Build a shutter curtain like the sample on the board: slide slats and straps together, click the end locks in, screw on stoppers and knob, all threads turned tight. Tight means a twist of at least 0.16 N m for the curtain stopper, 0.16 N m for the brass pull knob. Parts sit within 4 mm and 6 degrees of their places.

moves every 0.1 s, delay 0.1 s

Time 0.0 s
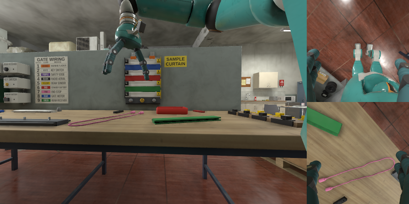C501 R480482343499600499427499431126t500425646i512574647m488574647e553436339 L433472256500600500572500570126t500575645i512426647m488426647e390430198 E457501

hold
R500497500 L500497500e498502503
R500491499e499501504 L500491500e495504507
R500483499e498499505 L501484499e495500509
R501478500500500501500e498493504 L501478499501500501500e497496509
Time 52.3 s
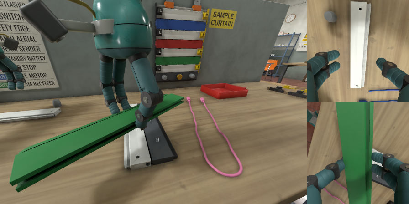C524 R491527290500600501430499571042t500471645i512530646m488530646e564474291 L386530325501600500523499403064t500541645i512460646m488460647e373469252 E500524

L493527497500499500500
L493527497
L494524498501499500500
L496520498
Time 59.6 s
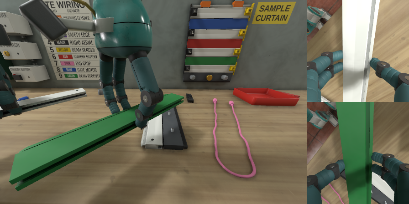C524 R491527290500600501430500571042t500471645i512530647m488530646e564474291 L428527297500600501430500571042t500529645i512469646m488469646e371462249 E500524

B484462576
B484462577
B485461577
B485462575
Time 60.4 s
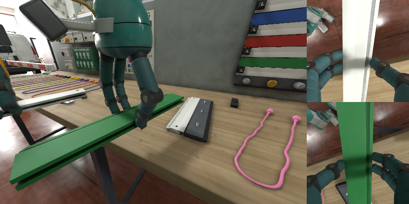C524 R491527290500600501430499571042t500471645i512530647m488530646e564474291 L428526297500600501430499571042t500529645i512469646m488469646e371462249 E500524

B488473556
B490476549
B491480541
B493483534
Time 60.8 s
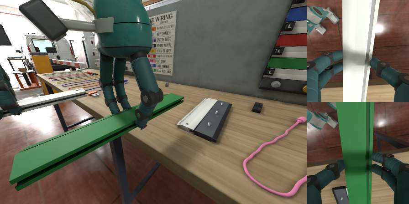C524 R491527290500600501430499571042t500471645i512530647m488530646e564474291 L428526297500600501430499571042t500529645i512469646m488469646e371462249 E500524

B494487526
B496492517
B498496509
hold
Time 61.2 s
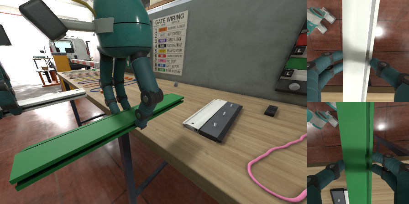C524 R491527290500600501430499571042t500471645i512530647m488530646e564474291 L428526297500600501430499571042t500529645i512469646m488469646e371462249 E500524

L499500501
hold
hold
R500501500 L499499500
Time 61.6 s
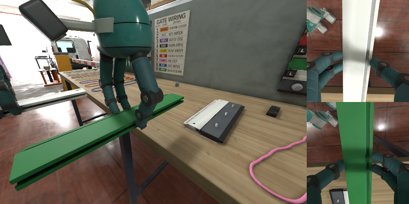C524 R491527290500600501430499571042t500471645i512530647m488530646e564474291 L428526297500600500430500571042t500529645i512469646m488469646e371462249 E500524

R499509500 L492500501
R499519501 L485500501
R498529502 L484500501
R498534502 L486499501
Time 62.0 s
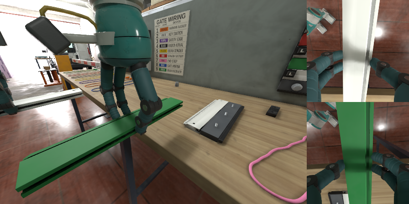C524 R490533290500600501430499571042t500471645i512530647m488530646e564478291 L424526297500600500430500571042t500529645i512469646m488469646e370461246 E500524

R499528501 L492500501
R499518501500500501500
R499509500
R500503500
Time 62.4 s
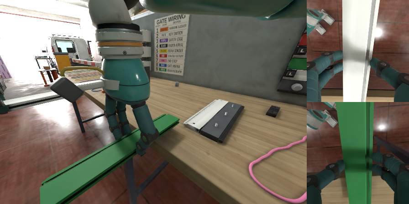C524 R490544291499600500430499571042t500471645i512530647m488530646e564484290 L421526297500600500430500571042t500529645i512470646m488469646e369461244 E500524

R500500500
hold
R500500501
R503504503499501502500
R506508504498501503500
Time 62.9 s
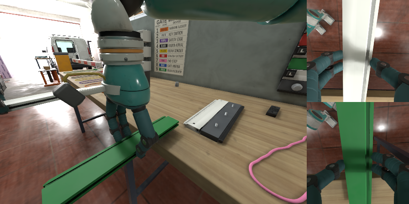C524 R490545291498600500430499572042t500471645i512530647m488530646e565484290 L421527297500600500430500571042t500529645i512470646m488469646e369461244 E500524

R507509505
R506507505
R505505505
R505502505
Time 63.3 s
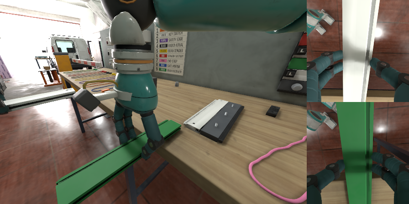C524 R493548293497600499430499572042t500471645i512530647m488530646e568486289 L421526297500600500430500571042t500529645i512470646m488469646e369461244 E500524

R504500504
hold
hold
Lt500475492i500523493m500522494
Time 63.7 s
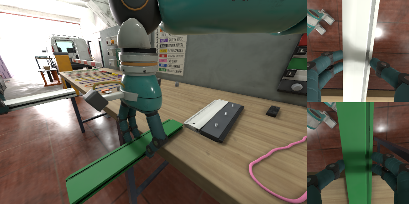C524 R494548295497600499430499572042t500471645i512530647m488530646e569486289 L421526297500600500430500571042t500529645i512470646m488469646e369461244 E500524

hold
R502500502500500501500
R505500504
R508500506
R508500508499500500500
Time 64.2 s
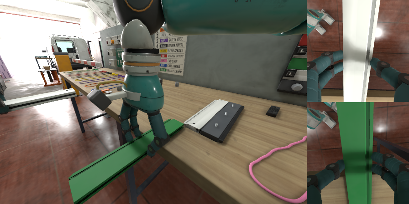C524 R496548296496600499430498572042t500471645i512530647m488530646e571486289 L421526297500600500430500571042t500529645i512470646m488470646e369461244 E500524

R509500509
R509499509
R505499505
hold
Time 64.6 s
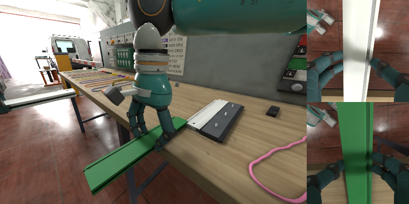C524 R499548299496600498430499572042t500471645i512530647m488530646e574486289 L421526297500600500430500571042t500529645i512470646m488470646e369461244 E500524

R500500500
hold
R502500501
R507500507500500499500
R513500513
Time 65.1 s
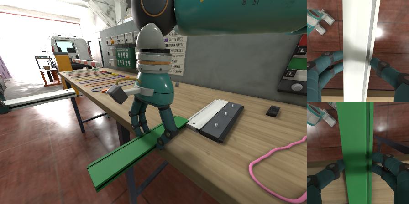C524 R501548301497600498430499572042t500471645i512530647m488530646e575485289 L421526297500600500430500571042t500529645i512470646m488470646e369461244 E500524

R517501516499500499500
R519502517
R520502519
R519501518
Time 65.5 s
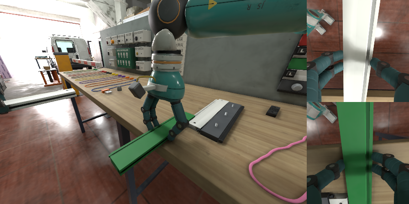C524 R509549309497600497430500572042t500471645i512530647m488530646e580485288 L421526297500600500430500571042t500529645i512470646m488470646e369461245 E500524

R517501516
R513501512
R508501507
hold
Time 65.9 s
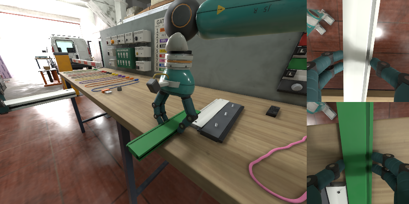C524 R514549314497600498430500572042t500471645i512530647m488530646e583484287 L421527297500600500430500571042t500529645i512470646m488470646e369461244 E500524

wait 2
R500500500t500514496i500489498m500489498
R500499500t500499500i500499500m500499500
Rt500499500i500501500m500501500
Rt500498500i500503500m500503500
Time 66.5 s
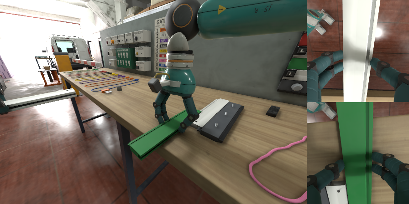C524 R514548314497600497430500572046t500468645i512532647m488531647e583484287 L421526297500600500430500571042t500529645i512470646m488470646e369461244 E500524

Rt500498500i500504500m500504500
Rt500493500i500507500m500507500
Ri500505500m500505500
hold
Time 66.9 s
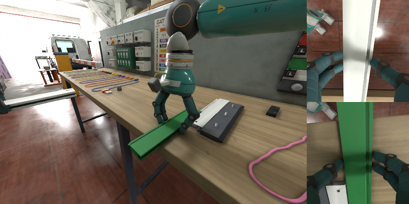C524 R514548314497600497430500572058t500462645i512537647m488537647e583484287 L421526297500600500430500571042t500529645i512470646m488470646e369461244 E500524

hold
R499500499
R492499493501500499500
R484499485502500498500
R475499476502500498500
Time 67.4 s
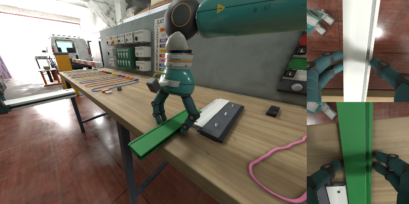C524 R511548311498600498430500572059t500461645i512538647m488538647e581484288 L421526297500600500430500571042t500529645i512470646m488470646e369461244 E500524

R468499469
R464500465
R463500465
R464500465500500500500
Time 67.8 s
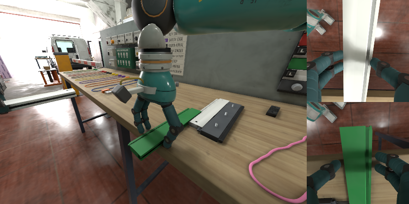C524 R495548296500600500430500572059t500461645i512538647m488538647e569485290 L421526297500600500430500571042t500529645i512470646m488470646e369461244 E500524

R467500467
R478500473
R491500478
R506501479
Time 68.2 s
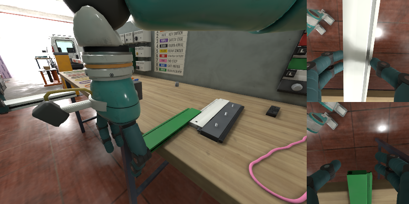C524 R486548284500600500430500572059t500461645i512538647m488538647e559486290 L421526297500600500430500571042t500529645i512470646m488470646e369461245 E500524

R517502481
R520501492500500500500
R518500503
R516500511
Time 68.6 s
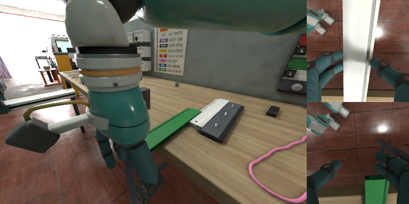C524 R492548279500600500430500572059t500461645i512538647m488538647e566487290 L421526297500600500430500571042t500529645i512470646m488470646e369461244 E500524

R517500515
R519500518
R522500521
R523499522
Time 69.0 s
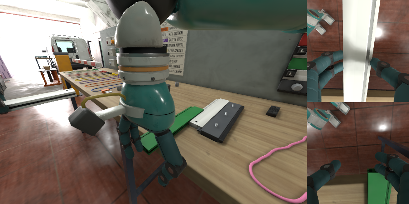C524 R501548287500600500430500572059t500461645i512538647m488538647e575485289 L421526297500600500430500571042t500529645i512470646m488470646e369461244 E500524

R523499523
R523499522
R523500522
R523500522
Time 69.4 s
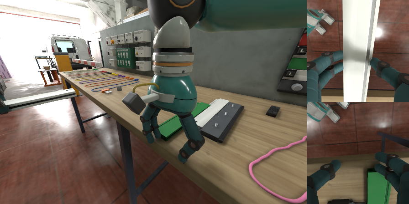C524 R512548297500600500430500572059t500461645i512538647m488538647e585483286 L421526297500600500430500571042t500529645i512470646m488470646e369461244 E500524

R522500521
R518500518
R514500514
R510500510
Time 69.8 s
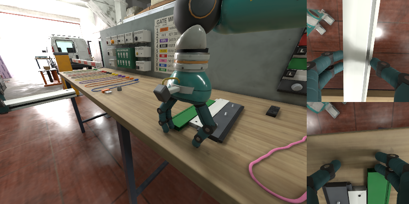C524 R519548304500600500430500572059t500461645i512538647m488538647e590482284 L421526297500600500430500571042t500529645i512470646m488470646e369461244 E500524

R507500507
R504500504
hold
hold
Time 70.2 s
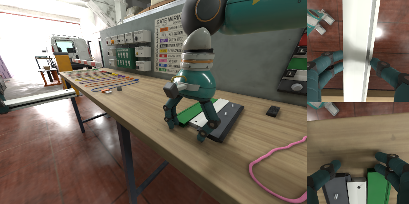C524 R522548307500600500430500572059t500461645i512538647m488538647e592482284 L421526297500600500430500571042t500529645i512470646m488470646e369461244 E500524

R501500501
R503500503
R504500503
R503500503
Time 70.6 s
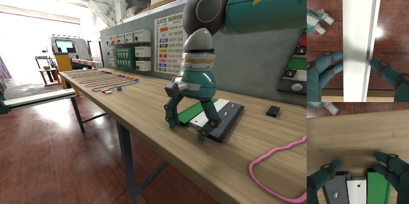C524 R523548308500600500430500572059t500461645i512538647m488538647e592482284 L421526297500600500430500571042t500529645i512470646m488470646e369461244 E500524

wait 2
R500500500
hold
R500498499
R498490497
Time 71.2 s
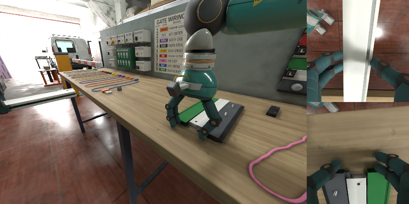C524 R523548308500600500430500572059t500461645i512538647m488538647e592482284 L421526297500600500430500571042t500529645i512470646m488470646e369461244 E500524

R496482496500502500500
R499481499500511500500
R505486503500522500500
R511490507499535500500
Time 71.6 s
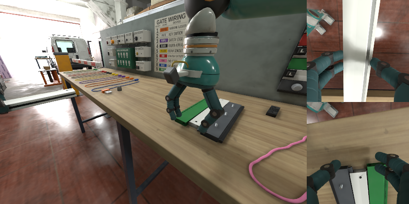C524 R523541308500600500444500583059t500461645i512538647m488538647e593478284 L421526297500600500430500571042t500529645i512470646m488470646e369461244 E500524

R515492510500545500500
R516495511500548500500
R516498512500549500500
R516499512500550500500
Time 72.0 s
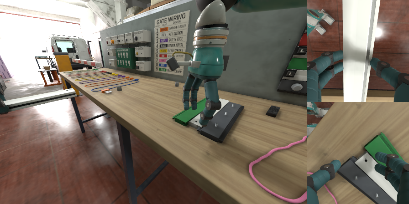C524 R531538313500600500520500598059t500461645i512538647m488538647e597477282 L421526297500600500430500571042t500529645i512470646m488470646e369461244 E500524

R516500512500550500500
R516500511500550500500
R516500511500550500500
R517500512500550499500
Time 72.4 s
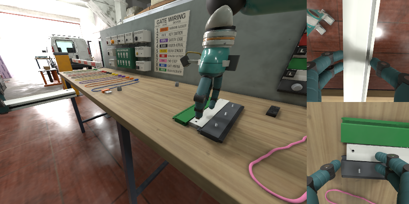C524 R537538318500600500577501564059t500461645i512538647m488538647e600478280 L421526297500600500430500571042t500529645i512470646m488470646e369461244 E500524

R517500512500550499500
R516500511500550500500
R516500511500549500500
R516500511500550499500
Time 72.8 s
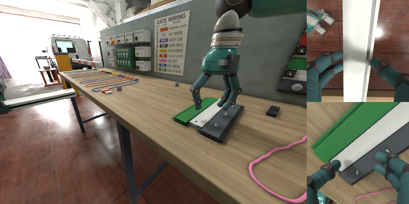C524 R545538324500600499599500484059t500461645i512538647m488538647e603478278 L421526297500600500430500571042t500529645i512470646m488470646e369461244 E500524

R516500512501550499500
R516500512501549500500
R516501511500550500500
R516501511500550500500
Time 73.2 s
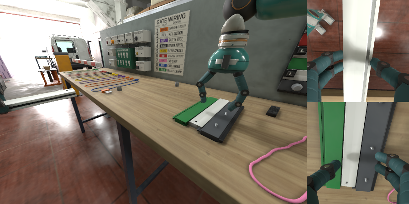C524 R552538328500600500568500427059t500461645i512538647m488538647e605479277 L421526297500600500430500571042t500529645i512470646m488470646e369461244 E500524

R516500512500549500500
R516499512500550500500
R516500511500550499500
R516500511500550499500 Li500521494m500521493
